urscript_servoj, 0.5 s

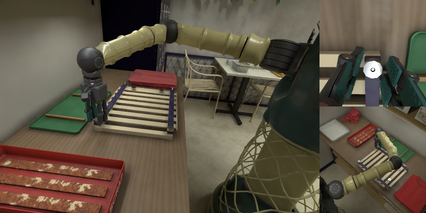R joints 106 70 66 87 95 81 -10, 739 -610 65, 0 0 -100, 43 -90 0, 36. Torso joints 623. Base. Camera 971 -38 457, -62 -61 -49, -73 68 8
servoj([1.8421, 1.2289, 1.1460, 1.5269, 1.6663, 1.4074, -0.1783])
rq_move(172)
set_torso([0.623])
set_base([0.000, 0.000, 0.0000])

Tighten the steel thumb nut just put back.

servoj([1.7959, 1.2324, 1.1942, 1.5236, 1.6531, 1.4111, -1.1902])
set_torso([0.628])
set_base([0.000, 0.000, -0.0005])
